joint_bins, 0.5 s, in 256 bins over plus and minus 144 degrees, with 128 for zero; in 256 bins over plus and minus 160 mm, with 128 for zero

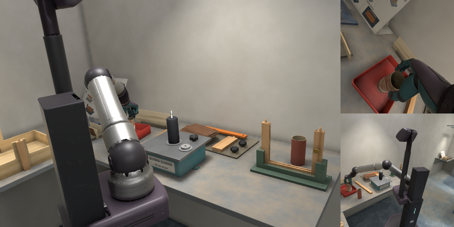R joints -85 55 -27 59 8 35 24, 310 671 909, 0 0 -100, 69 73 0, 62, tips 15 8 124, 24 85 125, 6 85 125, -10 40 62, -21 39 58. Torso joints 618. Base. Camera -180 -762 1427, 44 84 -32, 87 -49 -9

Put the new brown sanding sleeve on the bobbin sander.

128 126 128 127 128 130 128 206 128 122 128 127 135 128 128 134 128 128 128 130 128 128 128 128 128 128 128
